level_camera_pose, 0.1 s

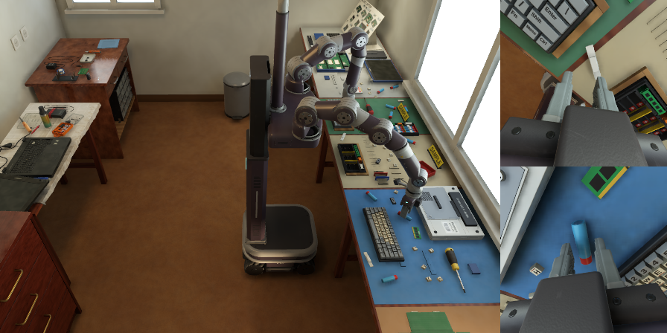R 724 1402 1269, 0 100 1, -69 1 -73, 31. L 539 1338 1909, -1 100 -1, 61 0 -79, 31. Base. Camera 1435, 0 66 75, 100 0 0
R681850567500600501431501427031 L635835727499600499561500421031 B500500500

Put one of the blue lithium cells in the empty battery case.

L635835735499600500569500427031
